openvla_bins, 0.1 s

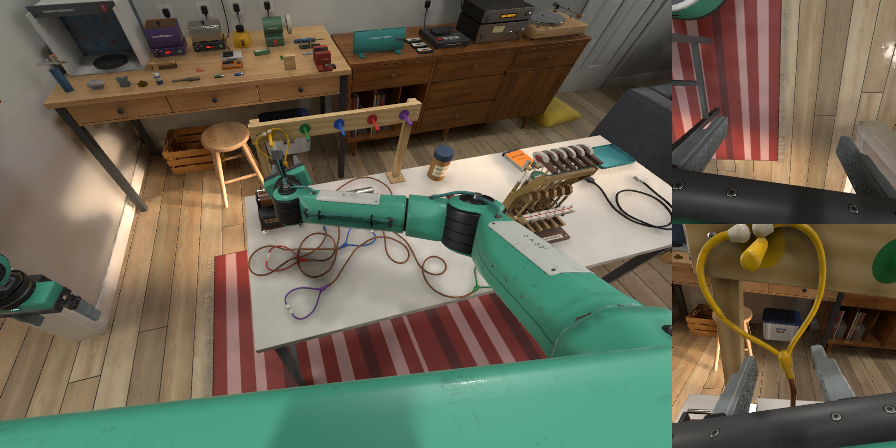R -142 -166 792, -19 -59 78, 92 -39 -7, 54. L -592 204 618, 0 62 79, -100 8 -6, 110. Base. Head -6 52. Camera 690, 0 -61 -79

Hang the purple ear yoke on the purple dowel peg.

131 139 124 128 128 128 126 128 128 128 128 128 128 255 128 128 128 128 128
